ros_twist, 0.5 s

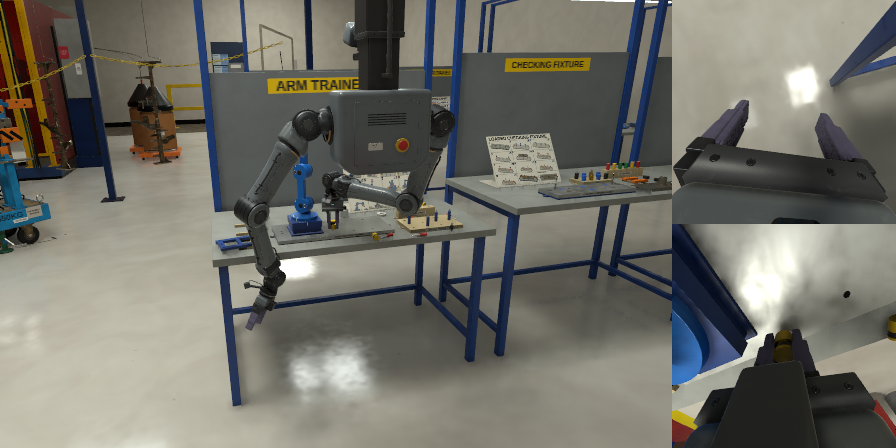R 370 71 816, 0 -1 -100, -26 -97 1, 25. L 133 466 519, -8 46 -88, 87 -40 -28, 94. Base. Camera -1514 554 1456, 92 -24 -31, -26 -97 -2

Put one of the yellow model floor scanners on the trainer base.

right_twist: {linear: {x: -0.007, y: 0.007, z: -0.011}, angular: {x: 0.00, y: 0.00, z: 0.00}}
right_gripper: {position: 0.000}
left_twist: {linear: {x: 0.000, y: 0.000, z: 0.000}, angular: {x: 0.00, y: 0.00, z: 0.00}}
left_gripper: {position: 0.094}
cmd_vel: {linear: {x: 0.000, y: 0.000}, angular: {z: 0.000}}
